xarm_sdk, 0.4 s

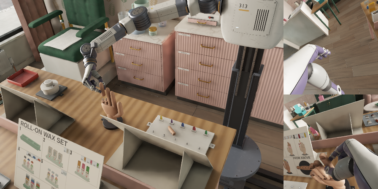R 586 -540 217, 11 81 -57, 99 -13 0, 4, tips 15 35 124, 16 62 125, 7 45 62, -10 43 56, -22 41 51. L 450 250 431, 0 0 -100, -94 -34 0, 96, tips 15 12 123, 21 -106 124, 4 -106 125, -13 -107 122, -28 -104 102. Base. Camera 1269 137 913, -65 -43 -62, -50 86 -8
right.set_servo_cartesian([585.9, -540.4, 216.5, 179.8, -55.3, 82.5])
right.set_gripper_position(34)
right.move_thumb(15.2, 34.7, 123.8)
right.move_index(16.1, 61.6, 125.1)
right.move_middle(6.6, 45.5, 62.4)
right.move_ring(-10.2, 43.4, 55.7)
right.move_little(-21.8, 41.5, 51.0)
left.set_servo_cartesian([449.5, 250.1, 430.5, -180.0, 0.1, -69.9])
left.set_gripper_position(850)
left.move_thumb(15.0, 12.0, 123.1)
left.move_index(21.1, -105.6, 124.2)
left.move_middle(4.0, -106.2, 125.3)
left.move_ring(-12.6, -106.9, 121.5)
left.move_little(-28.2, -104.4, 102.2)
base.move(0.0, 0.0, 0.0)

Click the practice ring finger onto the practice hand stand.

right.set_servo_cartesian([585.0, -538.5, 212.8, 180.3, -55.7, 82.0])
right.set_gripper_position(0)
right.move_thumb(17.1, 51.9, 117.4)
right.move_index(18.5, 44.5, 119.1)
right.move_middle(6.6, 45.5, 62.3)
right.move_ring(-10.5, 42.8, 55.8)
right.move_little(-21.2, 40.7, 51.8)
left.set_servo_cartesian([449.8, 250.1, 430.5, -180.0, 0.1, -69.9])
base.move(0.0, -0.1, 0.0)
